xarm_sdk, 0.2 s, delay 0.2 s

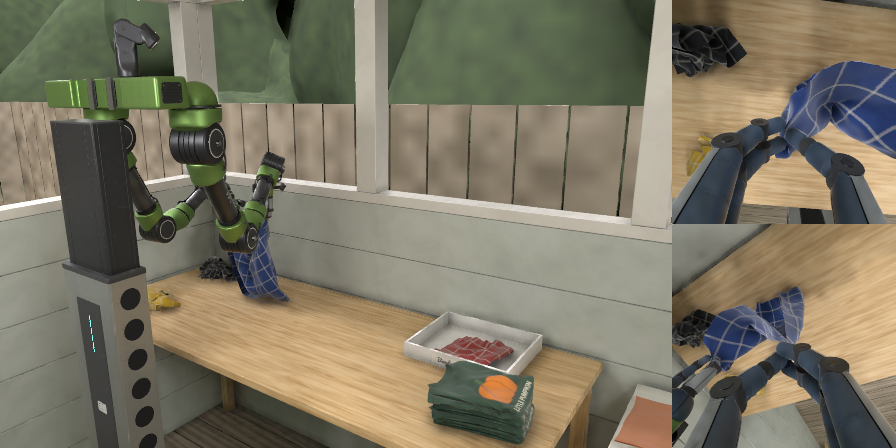R 561 25 1164, 2 10 -99, -37 -92 -11, 0, tips 0 -5 146, 12 1 147, -12 3 148. L 568 214 1063, 7 0 -100, 1 -100 0, 0, tips 0 10 146, 12 -7 147, -12 -4 147. Base. Camera -909 -1473 1659, 76 60 -25, 61 -79 -2
right.set_servo_cartesian([561.2, 24.8, 1164.2, -174.0, 1.1, -21.7])
right.set_gripper_position(0)
right.move_thumb(0.0, -5.3, 145.7)
right.move_index(11.5, 0.9, 146.7)
right.move_middle(-11.5, 3.2, 147.7)
left.set_servo_cartesian([568.3, 214.0, 1062.8, -179.7, -3.8, 0.4])
left.set_gripper_position(0)
left.move_thumb(0.0, 10.2, 146.0)
left.move_index(11.5, -7.0, 147.5)
left.move_middle(-11.5, -4.0, 147.4)
base.move(0.0, 0.0, 0.0)

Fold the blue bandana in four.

right.set_servo_cartesian([561.5, 25.4, 1201.2, -173.9, 1.1, -21.7])
right.move_thumb(0.0, 4.9, 141.0)
right.move_index(11.5, -6.7, 143.2)
right.move_middle(-11.5, -6.9, 143.1)
left.set_servo_cartesian([568.4, 213.4, 1099.9, -179.7, -3.8, 0.4])
left.move_thumb(0.0, -0.3, 142.0)
left.move_index(11.5, 2.6, 143.5)
left.move_middle(-11.5, 4.7, 143.6)
